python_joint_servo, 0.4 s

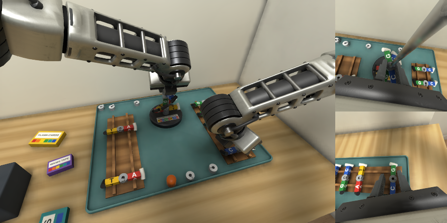R joints 103 46 -121 132 -111 106 160, 347 -289 74, 17 -62 -76, -96 -27 0, 34. L joints 112 -11 -121 73 -101 58 90, 561 -104 139, 65 -3 -76, -4 -100 0, 23. Torso joints 329. Base. Head -12 42. Camera 122 -17 429, 73 -16 -66, -21 -98 0
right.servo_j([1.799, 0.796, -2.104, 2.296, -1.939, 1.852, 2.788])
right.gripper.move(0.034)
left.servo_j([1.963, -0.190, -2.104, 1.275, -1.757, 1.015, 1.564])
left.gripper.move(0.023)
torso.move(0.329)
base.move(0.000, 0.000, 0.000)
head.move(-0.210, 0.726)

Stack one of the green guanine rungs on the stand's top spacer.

left.servo_j([1.959, -0.195, -2.102, 1.263, -1.745, 1.023, 1.558])
left.gripper.move(0.034)
